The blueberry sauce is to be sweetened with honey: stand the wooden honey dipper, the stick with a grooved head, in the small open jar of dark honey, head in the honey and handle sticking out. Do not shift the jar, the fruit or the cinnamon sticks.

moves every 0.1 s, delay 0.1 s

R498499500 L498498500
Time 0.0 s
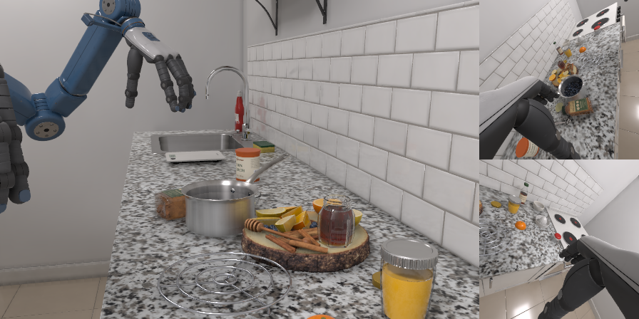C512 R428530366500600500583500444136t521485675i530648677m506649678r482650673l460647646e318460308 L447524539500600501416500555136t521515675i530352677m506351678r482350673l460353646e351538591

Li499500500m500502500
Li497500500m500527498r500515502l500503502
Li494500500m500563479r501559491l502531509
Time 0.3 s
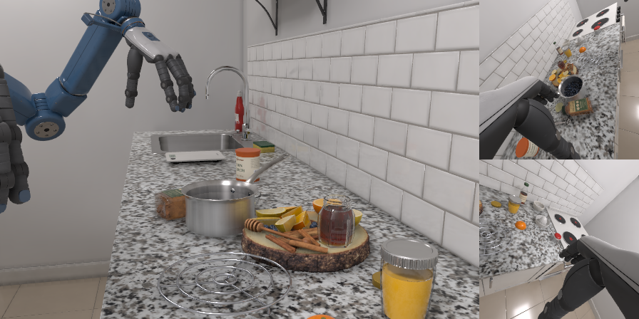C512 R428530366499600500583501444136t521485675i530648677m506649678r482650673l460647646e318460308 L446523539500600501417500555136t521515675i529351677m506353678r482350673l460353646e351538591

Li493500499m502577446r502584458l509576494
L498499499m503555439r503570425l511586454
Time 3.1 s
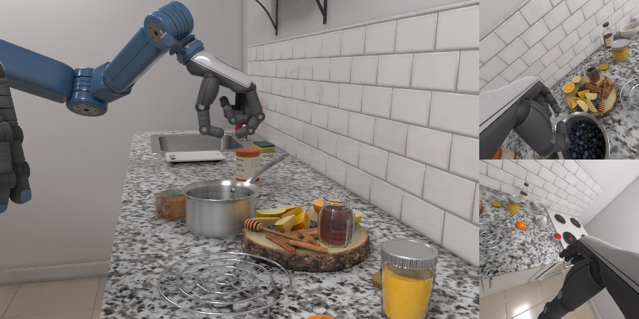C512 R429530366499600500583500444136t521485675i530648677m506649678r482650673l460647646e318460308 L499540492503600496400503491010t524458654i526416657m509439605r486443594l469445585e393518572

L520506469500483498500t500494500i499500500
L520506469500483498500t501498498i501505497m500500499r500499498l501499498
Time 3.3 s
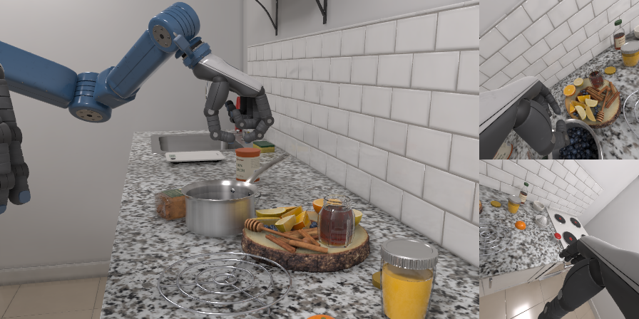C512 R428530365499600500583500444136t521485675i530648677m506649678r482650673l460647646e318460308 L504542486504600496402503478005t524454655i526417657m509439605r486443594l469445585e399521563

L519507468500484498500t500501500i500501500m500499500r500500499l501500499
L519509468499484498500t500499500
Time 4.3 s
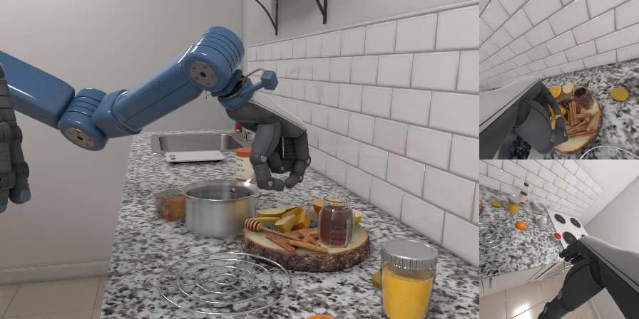C512 R428530366499600500583500444136t521485675i530648677m506649678r482650673l460647646e318460308 L523560453509600496431503427000t525449655i526419656m509438605r486443594l469444584e414530509

L501531491499490498500
L499524497
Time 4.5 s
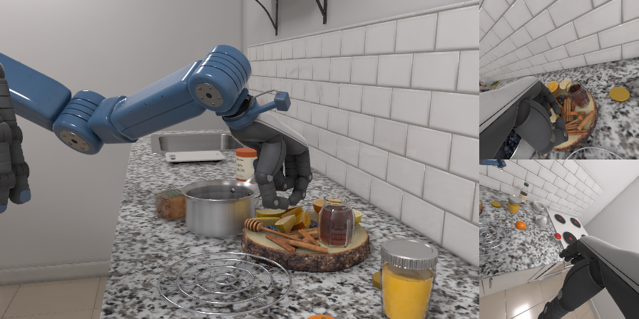C512 R428530366499600500583500444136t521485675i530648677m506649678r482650673l460647646e318459308 L524567450510599497438503422000t525449655i526418656m508438605r486443594l469444584e414531503

L498518499500498499500
L498509500
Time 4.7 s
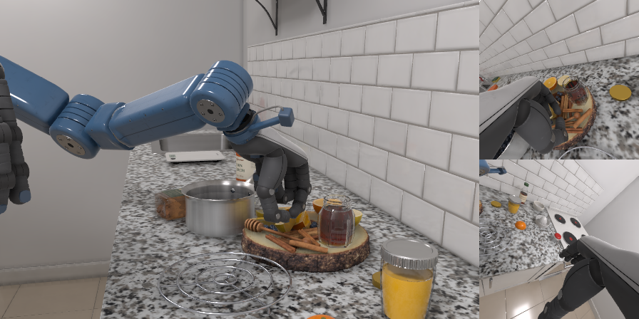C512 R428530366499600500583500444136t521485675i530648677m506649678r482650673l460647646e318459308 L524572450511599496440504420000t525449655i526418656m508438605r486443594l469444584e413533500

L498503499
hold
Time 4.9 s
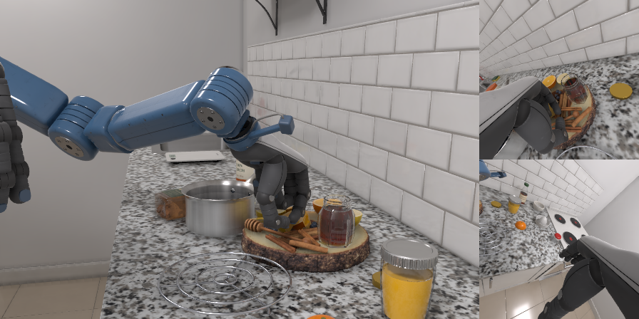C512 R428530366499600500583500444136t521485675i530648677m506649678r482650673l460647646e318459308 L524574450511599496441504420000t525449655i526418656m508438605r486443594l469444584e413534500

hold
hold
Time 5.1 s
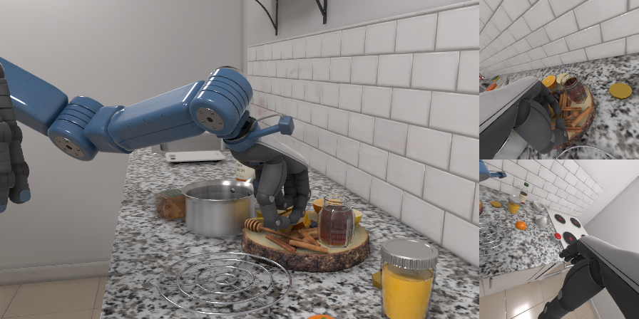C512 R428530366499600500583500444136t521485675i530648677m506649678r482650673l460647646e318459308 L524574450511599496440504420000t525449655i526418656m508438605r486443594l469444584e412534500

hold
L498497500
L497496500
hold
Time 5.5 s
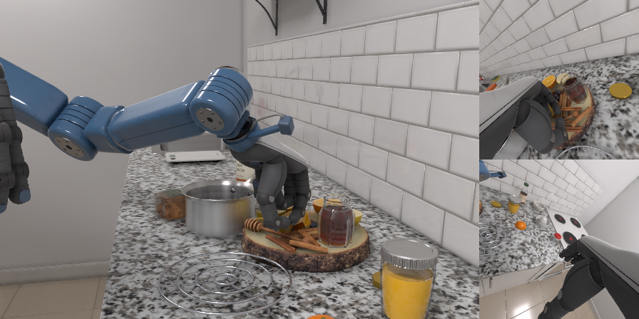C512 R428530366499600500583500444136t521485675i530648677m506649678r482650673l460647646e318459308 L524574450511599496440504420000t525449655i526418656m508438605r486443594l469444584e412534500

Lm499500500
Li501500501
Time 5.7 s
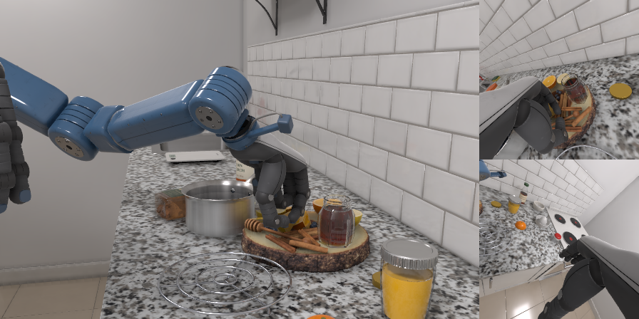C512 R428530366499600500583500444136t521485675i530648677m506649678r482650673l460647646e318459308 L524574450511599496440504420000t525449655i526418656m508438605r486443594l469444584e412534500

L498498500
L498498500i501500500
L498500501
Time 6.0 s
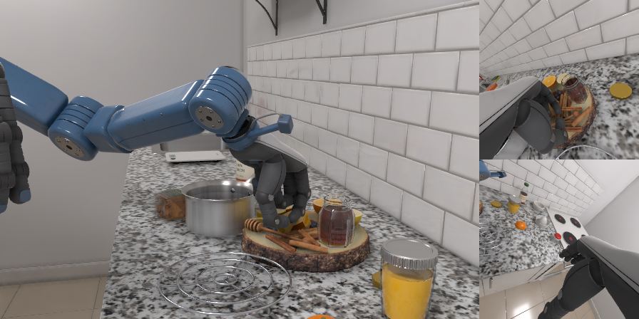C512 R428530366499600500583500444136t521485675i530648677m506649678r482650673l460647646e318459308 L524574450511599496440504420000t525449655i527418657m507438605r486443594l469444584e412534500

L499502502
L499504503i499500500
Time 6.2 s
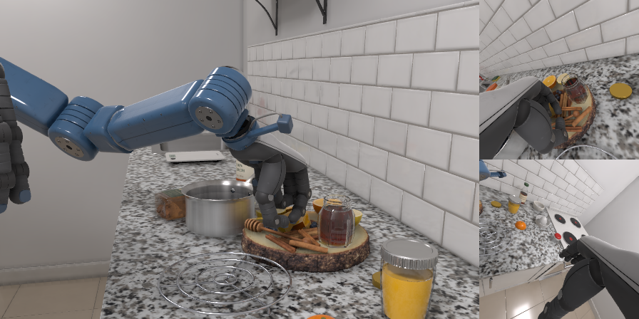C512 R428530366499600500583500444136t521485675i530648677m506649678r482650673l460647646e318459308 L524574450511599496440504420000t525449655i528418657m507438605r486443594l469444584e412534500

L499504503
L499504503
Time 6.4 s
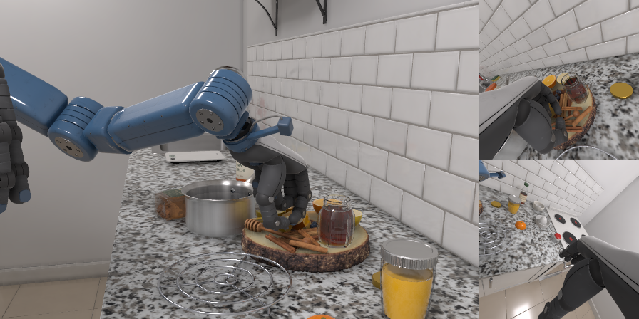C512 R428530366499600500583500444136t521485675i530648677m506649678r482650673l460647646e318459308 L524575451511599496440504420000t525449655i527418656m507438605r486443594l469444584e412535501

L499503502500499501500
L498503501
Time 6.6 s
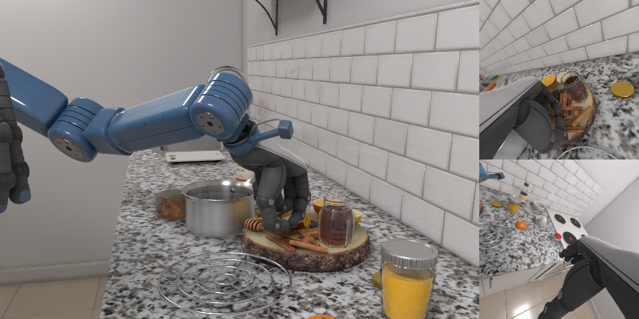C512 R428530366499600500583500444136t521485675i530648677m506649678r482650673l460647646e318459308 L524576451511599496440504420000t525449655i527418657m507438605r486443594l469444584e412535501

L498503500500500500500
L498504500
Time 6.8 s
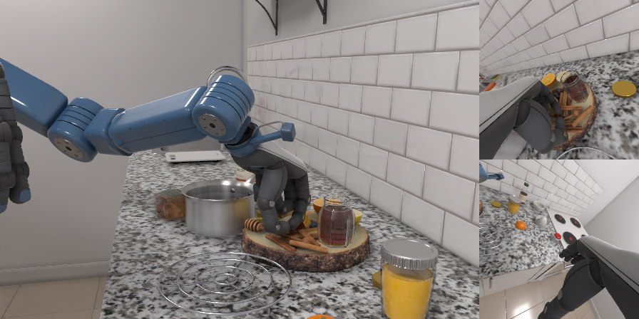C512 R428530366499600500583500444136t521485675i530648677m506649678r482650673l460647646e318459308 L524577451510599496441503419000t525449655i527418657m507438605r486443594l469444584e412535500

L498503500
L498501500
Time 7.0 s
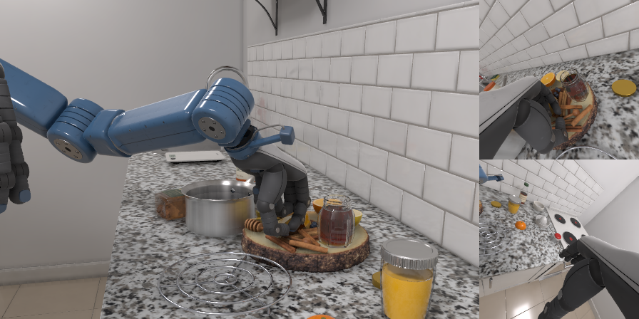C512 R428530366499600500583500444136t521485675i530648677m506649678r482650673l460647646e318459308 L524578452510599497441503419000t525449655i527418657m507438605r486443594l469444584e412536501

L498500500
L499500500
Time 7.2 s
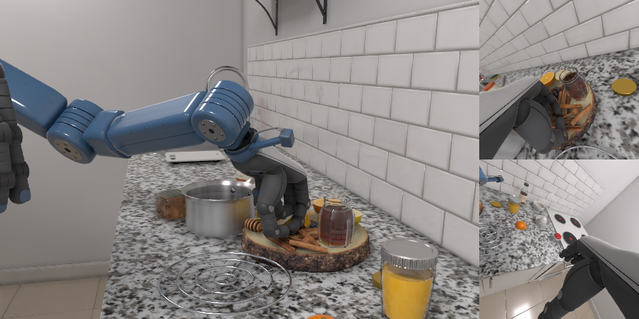C512 R428530366499600500583500444136t521485675i530648677m506649678r482650673l460647646e318459308 L524579452510599497441503419000t525449655i527418657m507438605r486443594l469444584e411536501

hold
L498500500
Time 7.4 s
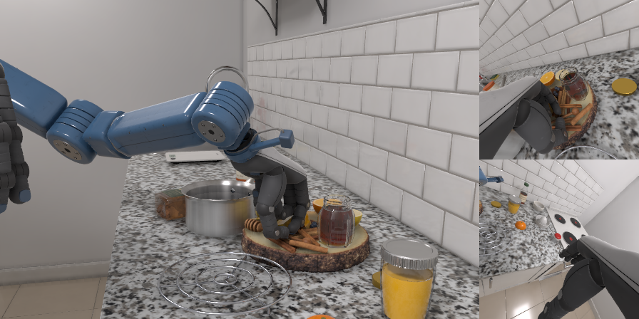C512 R428530366499600500583500444136t521485675i530648677m506649678r482650673l460647646e318459308 L524580452510599497441503419000t525449655i527418657m507438605r486443594l469444584e411536500

hold
L498500500i501500500
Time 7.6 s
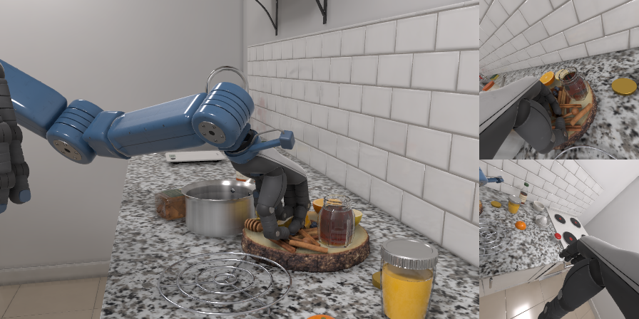C512 R428530366499600500583500444136t521485675i530648677m506649678r482650673l460647646e318459308 L524580452510599496441503419000t525449655i527418657m507438605r486443594l469444584e411536500

Lm499500500
L499500500
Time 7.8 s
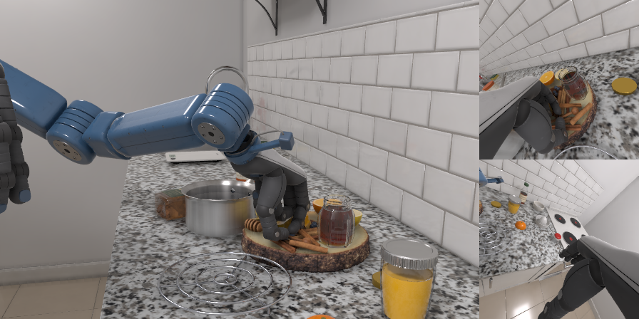C512 R428530366499600500583500444136t521485675i530648677m506649678r482650673l460647646e318459308 L524580452510599497441503419000t525449655i527418657m507438605r486443594l469444584e411536501

L499500500m501500500
L498501499i499499501m501500500
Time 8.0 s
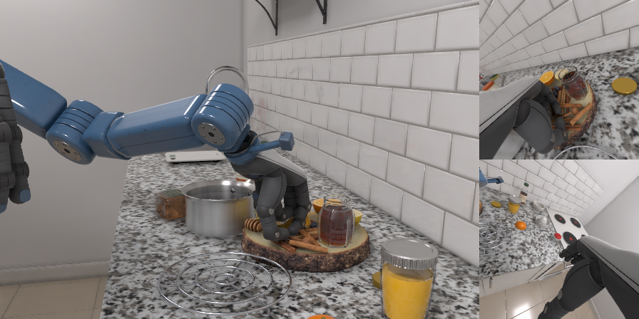C512 R428530366499600500583500444136t521485675i530648677m506649678r482650673l460647646e318459308 L524580452510599497441503419000t525449655i528419656m507438605r486443594l469444584e411536500

L498501499
L498498500i498499501
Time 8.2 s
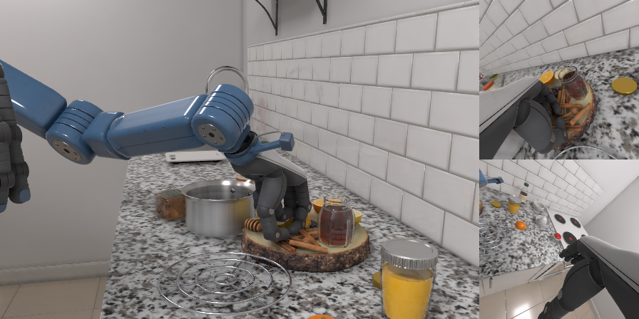C512 R428530366499600500583500444136t521485675i530648677m506649678r482650673l460647646e318459308 L524581452510599496441503419000t525449655i528419656m508438605r486443594l469444584e411536500

Li498499501
Li498499501
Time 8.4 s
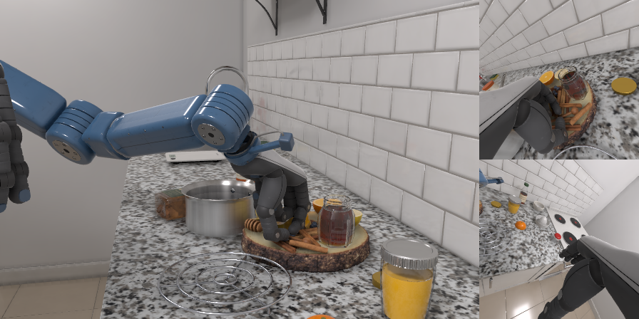C512 R428530366499600500583500444136t521485675i530648677m506649678r482650673l460647646e318460308 L524580451510599496441503419000t525449655i527418656m508438605r486443594l469444584e411536500

Li498499501
hold
